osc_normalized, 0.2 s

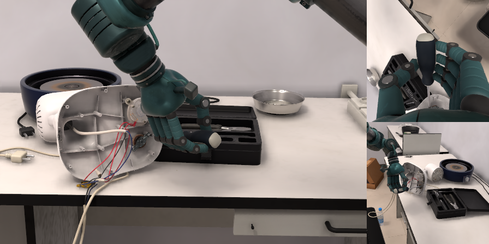R 435 369 132, 15 -56 -81, -58 62 -53, 24, tips 0 -24 145, 35 18 146, 12 19 146, -12 18 146, -35 16 146. Camera -571 403 510, 94 -1 -33, 0 -100 2

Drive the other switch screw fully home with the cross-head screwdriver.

[0.005, 0.003, -0.002, 0.013, 0.004, -0.007, 0.85, 0.000, 0.000, 0.000, 0.000, 0.000, 0.000, 0.000, 0.000, 0.000, 0.000, 0.000, 0.000, 0.000, 0.000, 0.000]
